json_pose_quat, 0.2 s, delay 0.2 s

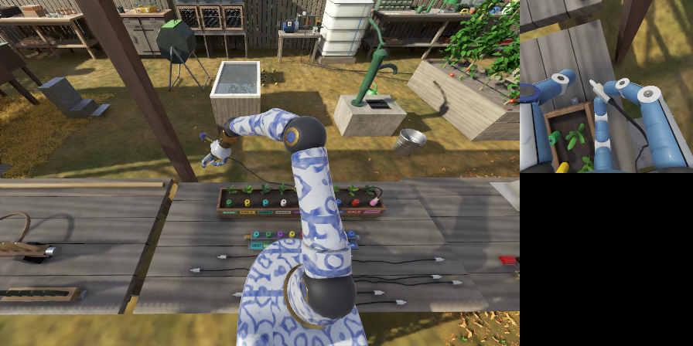R 579 370 216, 10 51 -86, 72 -63 -29, 35, tips 0 -52 146, 12 -2 142, -12 -3 142. Base. Head 0 51. Camera 16 151 826, 63 0 -78, 0 -100 0
{"arm": {"position": [0.579, 0.370, 0.216], "rotation": [0.225, -0.891, -0.367, -0.146], "gripper": 0.035, "thumb": [0.000, -0.052, 0.146], "index": [0.012, -0.002, 0.142], "middle": [-0.012, -0.003, 0.142]}, "base": [0.000, 0.000, 0.000], "head": [-0.005, 0.893]}

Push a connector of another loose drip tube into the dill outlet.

{"arm": {"position": [0.577, 0.379, 0.298], "rotation": [0.116, -0.800, -0.549, -0.212], "gripper": 0.020, "index": [-0.008, -0.004, 0.130], "middle": [0.008, -0.004, 0.130]}, "head": [-0.004, 0.893]}
